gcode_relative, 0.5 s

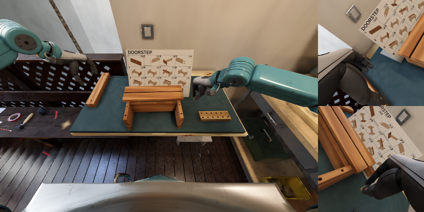R 484 -185 198, 0 0 -100, 91 42 0, 0, tips 15 37 125, 16 55 126, 6 45 65. L 532 331 278, 0 0 -100, -95 32 0, 71, tips 15 -4 124, 21 -90 125, 4 -90 125. Base. Head 0 52. Camera 114 0 582, 62 0 -78, 0 -100 0

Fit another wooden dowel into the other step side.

T1 G91 G1 X-0.8 Y54.0 Z-21.5
T2 G91 G1 X0.0 Y0.0 Z0.0 A0.0 B0.0 C0.0 S71.5
